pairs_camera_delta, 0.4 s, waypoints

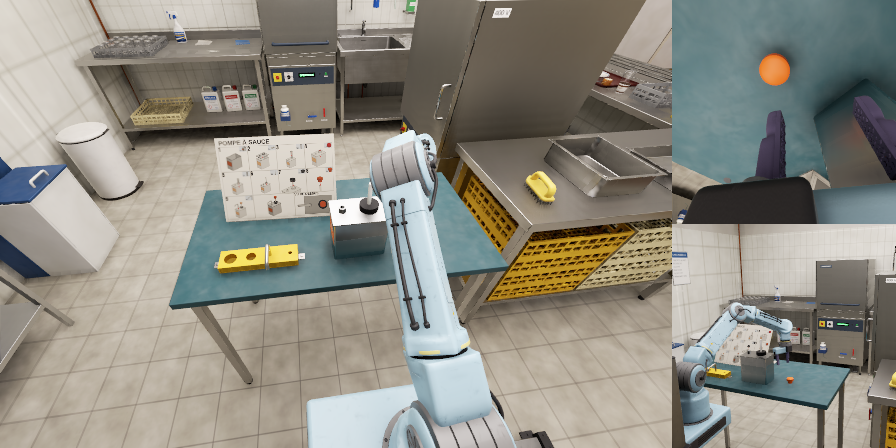R 248 -60 907, 9 74 66, -43 63 -65, 54. Base. Camera 1579, 0 -72 -70

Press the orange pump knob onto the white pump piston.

position x=+24 y=+32 z=+77 rotation rx=+2.7 ry=-5.3 rz=+2.3 | base forward=+0 left=+0 turn_left=+0.0
